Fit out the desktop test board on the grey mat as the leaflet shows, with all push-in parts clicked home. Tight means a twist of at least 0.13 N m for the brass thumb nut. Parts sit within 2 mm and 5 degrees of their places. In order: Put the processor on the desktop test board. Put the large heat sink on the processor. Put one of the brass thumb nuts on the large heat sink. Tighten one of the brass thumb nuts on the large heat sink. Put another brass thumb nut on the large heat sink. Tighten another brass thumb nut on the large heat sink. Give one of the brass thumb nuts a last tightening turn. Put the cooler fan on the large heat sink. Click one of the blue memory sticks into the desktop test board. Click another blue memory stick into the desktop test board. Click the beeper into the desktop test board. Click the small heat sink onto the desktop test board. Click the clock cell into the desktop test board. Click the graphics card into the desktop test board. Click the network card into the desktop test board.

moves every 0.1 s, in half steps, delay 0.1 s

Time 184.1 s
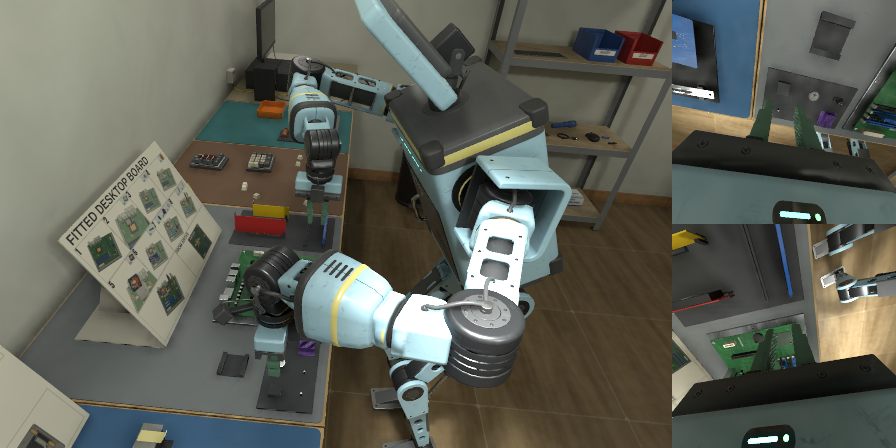C535 R501668496500600499600500493026e487597570 L484672379500600501507499600029e553609346

R526548588
R518556559e517526551
R508552532
R503530510
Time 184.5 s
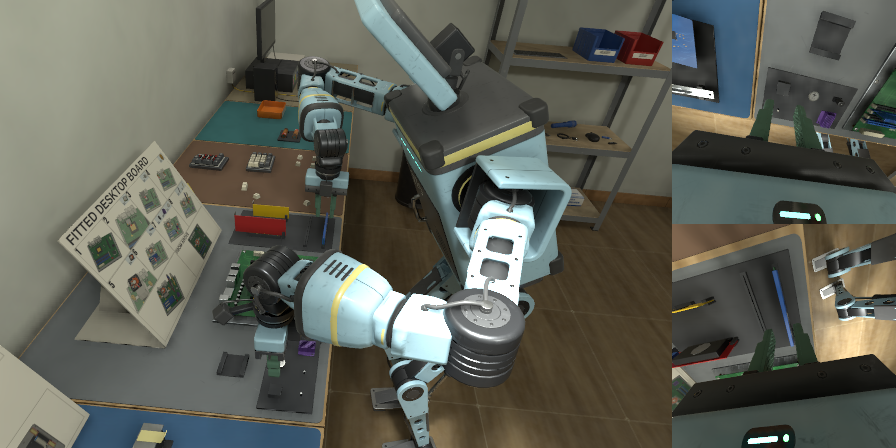C535 R505677509500600500600500493026e491603582 L484672379500600500507500600029e553610346

R500510503
hold
hold
R502516501
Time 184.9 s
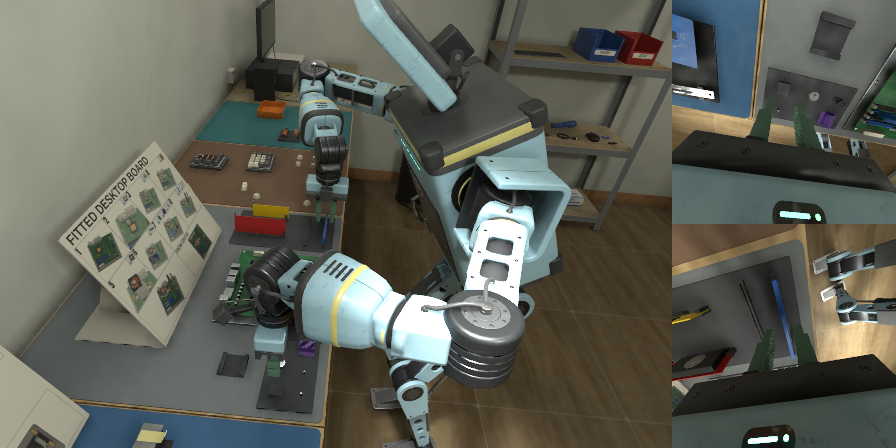C535 R505680510500600500600500493026e491604582 L484672379500600500507500600029e553610346

R503532502
R503538502
R502534501
R500524500
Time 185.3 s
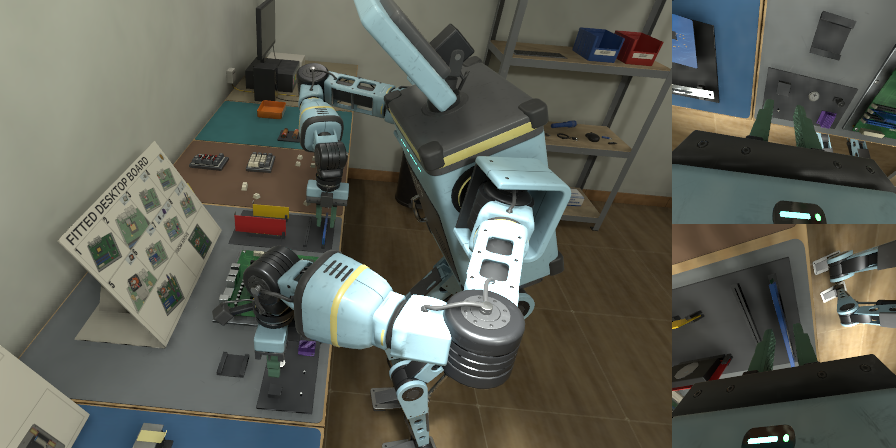C535 R505686511500600500600500493026e491609582 L484672379500600500507500600029e553610346

R500512500
hold
hold
R498500499500500500473
